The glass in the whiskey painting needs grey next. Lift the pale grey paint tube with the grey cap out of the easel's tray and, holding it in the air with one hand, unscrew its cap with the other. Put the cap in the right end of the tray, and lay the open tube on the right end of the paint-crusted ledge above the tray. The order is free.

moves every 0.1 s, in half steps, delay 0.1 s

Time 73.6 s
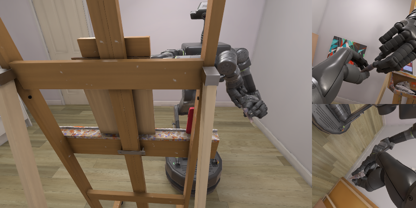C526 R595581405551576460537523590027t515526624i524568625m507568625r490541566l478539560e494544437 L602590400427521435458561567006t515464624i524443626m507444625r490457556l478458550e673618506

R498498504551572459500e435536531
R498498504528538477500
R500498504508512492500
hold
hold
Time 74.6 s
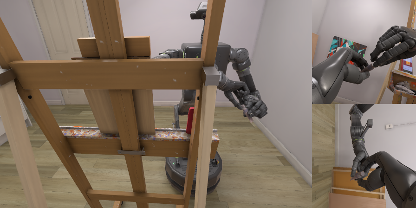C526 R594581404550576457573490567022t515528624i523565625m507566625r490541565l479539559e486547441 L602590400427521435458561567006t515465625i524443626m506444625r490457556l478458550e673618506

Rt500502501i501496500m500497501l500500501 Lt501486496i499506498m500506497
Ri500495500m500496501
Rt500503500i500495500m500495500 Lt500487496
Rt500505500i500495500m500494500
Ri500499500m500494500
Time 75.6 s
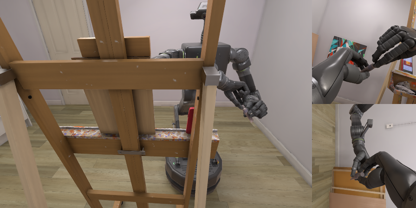C526 R594581404549576457574490567007t515534624i524556626m506556626r490541565l479539559e486547441 L602590400427521435458561567007t515465625i524442626m506444625r490457556l478458550e673618506

R500498502457432539500t501508498r500500497
R502496502445414549500r500500497l501501497
R502496502441410553500t500509498r500500497 Lt501488496i499506498m499506498
R500496502441410553500t500510497i498493498m500496498r500500497l500500498
R500496502443412553500t501511497m500495498l500500498
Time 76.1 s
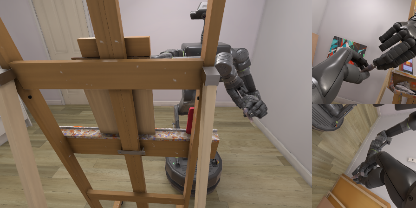C526 R594581404550575457515541590006t515535624i524556626m506556625r490540560l479540555e503536434 L602590400427521435457561567007t515465625i524443626m506444625r490457556l478458550e672618506

R500496502443412553500t501512496r500501497l500500498
R500496502443412553500l500501498
R498496504441412553500i498492497e548440507
R498496504441410553500r499501499l500501499
R498496504443412551500
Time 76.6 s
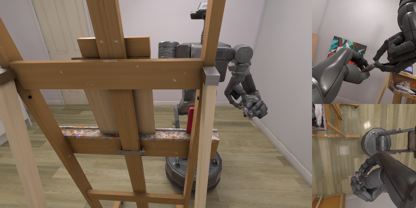C526 R595581404549575457439565545006t515535624i524556626m506556625r491541557l479541552e515525434 L602590400427521435457561567007t515465625i524442626m506444625r490457556l478458550e673618506

R500498504443412553500
R498498504443412553500r500501499l500501499
R498498504443410553500
R498498502443412551500e502458518
R498498502445418547500
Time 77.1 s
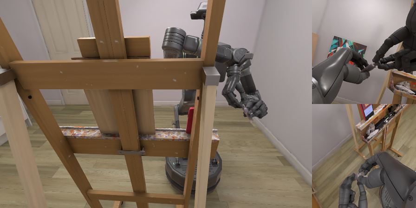C526 R595580405549576457416530455006t515535624i524556626m506556625r490543556l478542551e520514438 L602590400427521435458561567007t515465625i524442626m506444626r490457556l478458550e673618506

R498496504465446531500
R498496502486478512500
R498498500
hold
hold
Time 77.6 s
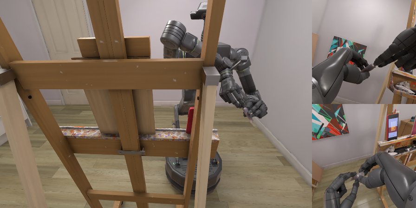C526 R594580405549576457438496422006t515535624i524556626m506556625r490543556l478542551e519509440 L602590400427521435458561567007t515465625i524443626m506444626r490457556l478458550e673618506

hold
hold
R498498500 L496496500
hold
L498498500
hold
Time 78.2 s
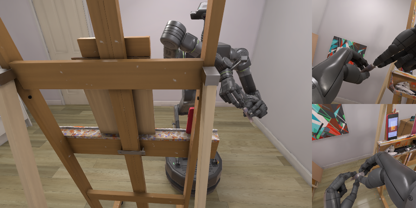C526 R594580405549576457438496422006t515535624i524556626m506556625r490543556l478542551e519509440 L602590400427521435458561567007t515465625i524443626m506444626r490457556l478458550e673618505

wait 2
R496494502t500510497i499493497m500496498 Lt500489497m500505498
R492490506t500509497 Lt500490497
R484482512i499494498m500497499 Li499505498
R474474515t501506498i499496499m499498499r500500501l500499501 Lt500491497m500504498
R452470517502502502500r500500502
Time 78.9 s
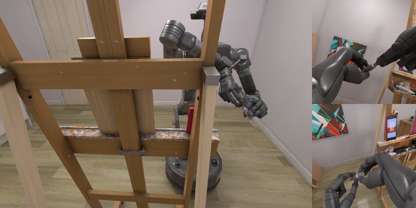C526 R593579406549576457438496422006t514535624i524555625m507556625r490543556l478542551e517507441 L602590400427521435458561567007t515465625i524443626m506444626r490457556l478458550e673618505

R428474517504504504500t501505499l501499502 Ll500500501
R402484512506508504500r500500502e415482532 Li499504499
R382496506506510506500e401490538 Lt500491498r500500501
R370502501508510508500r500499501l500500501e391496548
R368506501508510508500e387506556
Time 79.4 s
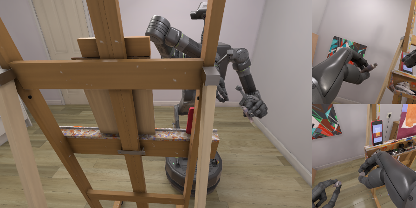C526 R573574409545578457434497425005t515535624i524555626m506556625r490542558l479541553e499503448 L602590400427521435458561567007t515465625i524443626m506444626r490457556l478458551e673618505

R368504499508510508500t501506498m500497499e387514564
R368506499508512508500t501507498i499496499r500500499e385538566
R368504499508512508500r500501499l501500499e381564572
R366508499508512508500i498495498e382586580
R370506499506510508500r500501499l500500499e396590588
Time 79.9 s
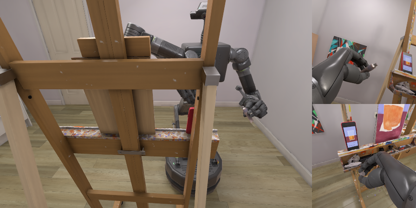C526 R535576408535585460427497432005t515535624i524555626m506556626r490542558l479541553e463515468 L601590400427521435458561567007t515466625i524443626m506444626r490457557l478458551e673618506

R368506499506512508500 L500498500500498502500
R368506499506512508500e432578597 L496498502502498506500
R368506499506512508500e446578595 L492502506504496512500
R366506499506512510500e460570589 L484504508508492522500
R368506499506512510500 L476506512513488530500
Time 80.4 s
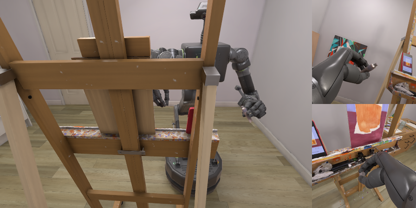C526 R504578407526588461422496438005t515535624i523555625m506556626r490543558l478541552e447532487 L600590400427519434454558567007t515466625i524443626m506444626r490457557l478458551e670620507

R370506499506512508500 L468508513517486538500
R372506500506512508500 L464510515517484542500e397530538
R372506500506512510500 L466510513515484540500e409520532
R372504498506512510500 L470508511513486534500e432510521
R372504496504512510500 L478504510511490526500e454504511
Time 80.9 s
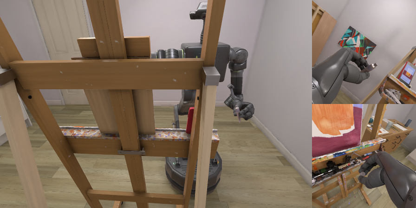C526 R469581407516592464416493446006t515535624i523555625m506556626r490543558l478541552e442545505 L592592403432505427431531566007t515465625i524443626m506444626r490457557l478458551e647627515

R372504498504512508500 L488504506508494516500e472502505
R372506498504512508500 L496502502504498508500t501491497l501501501e488502502
R370506497504512510500
R374508496504512510500
R382508492504512510500
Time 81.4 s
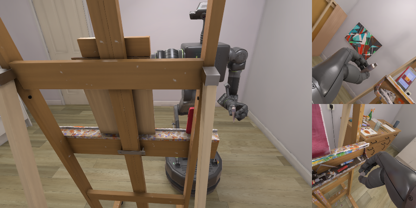C526 R432583406504594467411488455006t515535624i523555625m506556626r490543558l478541552e442549511 L589593405436500424425517564007t515465625i524443626m506444626r490457557l478459552e640628517

R404514478504510508500
R429522465502508506500
R461530449
R483536438500502502500 L502500498
R497538434
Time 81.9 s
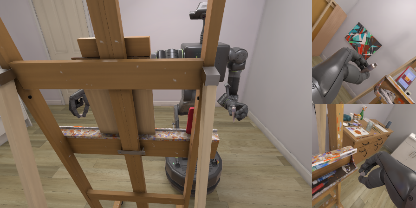C526 R412588400498595469409486461006t515535624i523555625m506556626r490543558l478541552e442545504 L589592405435500424425517564007t515465625i524443626m506444626r490457557l478459552e640628517

R501536442
R501526456
R501514472t500507498i499496499m500496498
R502506486t499506499
Rt499504499i500497499r500499501l501500501
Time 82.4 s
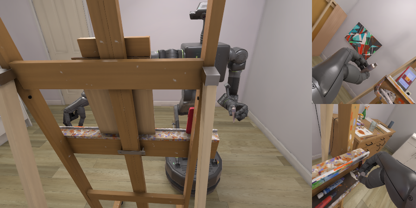C526 R411596387498595469409485461006t515535624i523555626m506556626r490543558l478541552e446541489 L589593404435500424425517564007t515465625i524443626m506444626r490457557l478459552e640628517

Rm501497499
Rt501506498
Rr500500501l500500501
hold
hold
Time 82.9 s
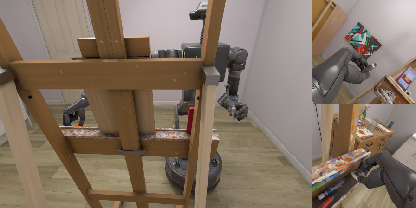C526 R411596386498595469409485461006t514534624i524555626m507556626r490542559l479541553e446541489 L589593404435500424425517564007t515465625i524443626m506444626r490457557l478459552e640628517

R504498500 L504500498
L506500498
R504498500
hold
hold
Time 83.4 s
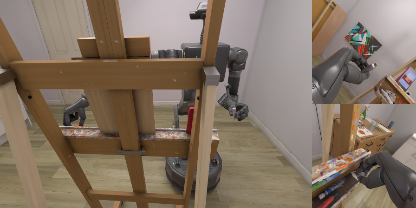C526 R411596386498595469409485461006t514534624i524555626m507556626r490542559l478541554e446541489 L589593404435500424425517564007t515465625i524443626m506444626r490457557l478459552e641628517

hold
R502502498
R502508496 L502500500t502492498
R502516494t502505499
R502522492
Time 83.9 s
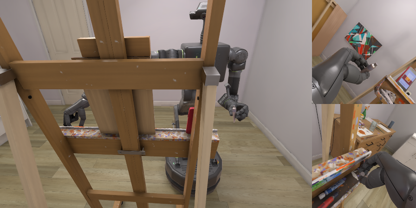C526 R411597386498595469409485461006t514534624i524555626m507556626r490542559l478541554e446541488 L589593404435500424425518564007t515465625i524443626m506444626r490457557l478459552e641628517

R502526490
R500526490
R500520492
R500514494
R502508496
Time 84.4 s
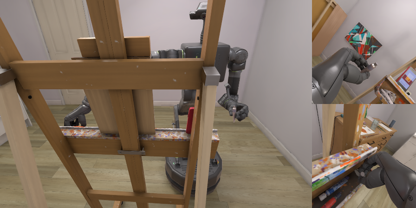C526 R411604384498595469409485461006t516534625i524555626m507555626r490542559l478541554e447542485 L589593404435500424425517564007t516466625i524443626m506444625r490457557l478459552e641628517

R504504498
hold
hold
hold
R502500500
R502502500
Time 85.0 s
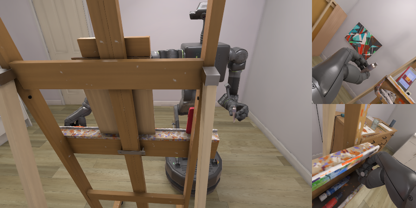C526 R411605383498595469409485461006t516534625i524555626m507555626r490542559l478541554e448542484 L589593404435500424425517564007t516466625i524443626m506444625r490457557l478459552e641628517

hold
hold
Rt500503499i499498499m500499499 Lt500492498
Rt500499500i500499500m500499500
Ri500501500m500501500
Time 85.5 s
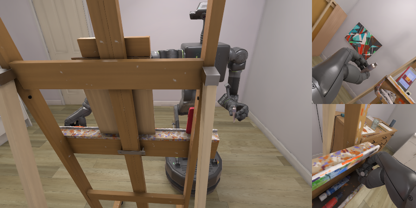C526 R411606383498595469409485461007t516534624i525556626m507556626r490542559l478541554e448542483 L589593404435500424425517564008t515466625i524443626m506444625r490457557l478459552e641628517

Rt500498500i500501500m500502500
Rt500497500i500502500m500502500
Rt500496501i500502500m500503500
Rt499491500i500509499m500509499r500500502l500500502
Rt499490500i499507499m500507499r500499504l501498503
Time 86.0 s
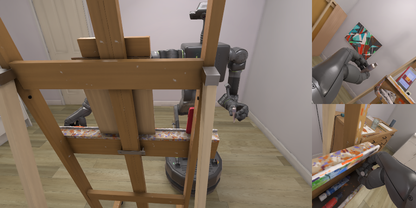C526 R411606383498595469409485461011t516533624i525559626m507560626r490542559l478541554e448542483 L589593404435500424425517564008t515466625i524443626m506444625r490457557l478459552e641628517

Rt498490500i499504500r500499504
Rm499500500r500498503l500499503
R502496502t498493501r500500502l500500502
R502490504r500500502
R502478508t498495501l500500501
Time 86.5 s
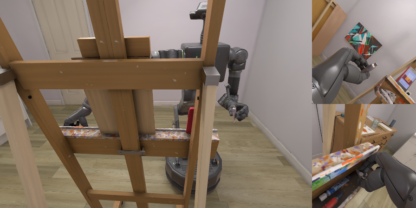C526 R411605384498595469409485461026t516524624i524565626m506565625r490541565l479539558e447542484 L589593404435500424425517564008t515466625i524443626m506444625r490457557l478459552e641628517

R504464514t498497501l500500501
R504464514t499500500
R502478508t500505500e496510514 Le500500500
Rt501507500e500518508
Re500522506
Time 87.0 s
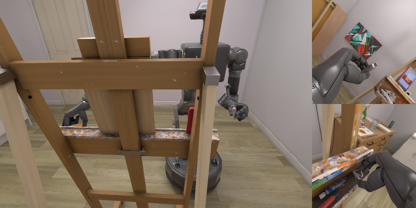C526 R411600386498595469409485461024t514526625i524565626m506565625r490541566l479539559e446543488 L589593404435500424425518564008t515466625i524443626m506444625r490457557l478459552e641628517

hold
Re500520500
hold
Re500522502
Re500520502
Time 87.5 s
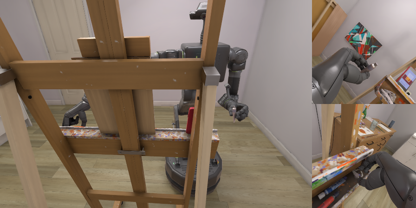C526 R411599386498595469409485461021t515529625i524565626m506565625r490541566l479539559e446548489 L589593404435500424425517564008t515466625i524443626m506444625r490457557l478459552e641628517

Re500520502
R502496500e500518500
Re502524504
hold
Re502520500
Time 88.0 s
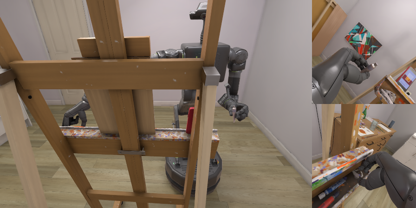C526 R411600386498595469409485461021t515529625i524565626m506565625r490541566l479539559e446553489 L589593404435500424425518564008t515466625i524443626m506444625r490457557l478459552e641627517

Re502522498
Re504528502
Re504524500
Re504526498
Re504526496
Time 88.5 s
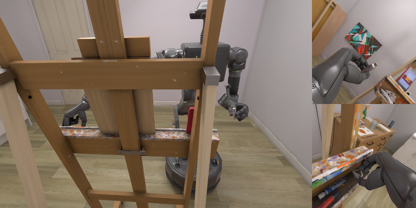C526 R411600386498595469409485461021t515529625i524565626m506565625r490541566l479539559e447559489 L589593404435500424425517564008t515466625i524443626m506444625r490457557l478459552e641628517

Rt500499500i500501500m500501501e506530498
R504478518t500494500i500506500m500507501
R507454542t500493500i500507500m500507500
R513434566500498502500
R522436580498494500500
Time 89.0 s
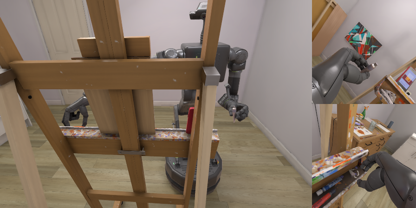C526 R412594391498595469409485461033t515523625i524571626m506571625r490541566l479539559e445559493 L589593404435500424425517564008t515466625i524443626m506444625r490457557l478459552e641628517

R545448571498482498500
R571466549496470498500e500384578
R600488524494456496500e507408556
R618504504492448494500e509438538
R628512498490444492500
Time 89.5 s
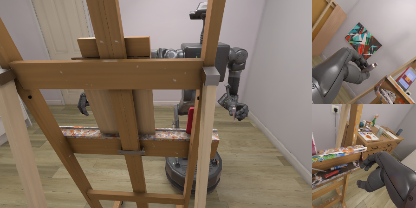C526 R428585404507594466421484441035t515522625i524572626m506572625r490541566l479539559e443534513 L589593405435500424425518564008t515466625i524443626m506444625r490457557l478459552e641628517

R628518500490444492500
R630514505488446490500
R630514511488448488500
R632516515486450486500
R630516519486452484500
